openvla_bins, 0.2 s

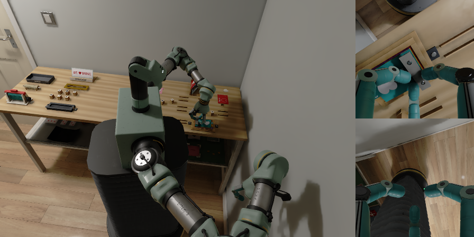R 260 307 797, -5 72 70, -80 39 -46, 36, tips 0 -26 133, 23 13 133, -23 13 133. L 129 10 1383, -16 70 70, -98 -19 -3, 18, tips 0 21 133, 12 -9 131, -12 -9 131. Base. Camera 990, 5 -72 -69

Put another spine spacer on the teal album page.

128 128 128 128 128 128 66 128 128 128 128 128 128 128 128 128 128 131 130 128 128 128 5 128 128 128 128 128 128 128 128 128 128 128 128
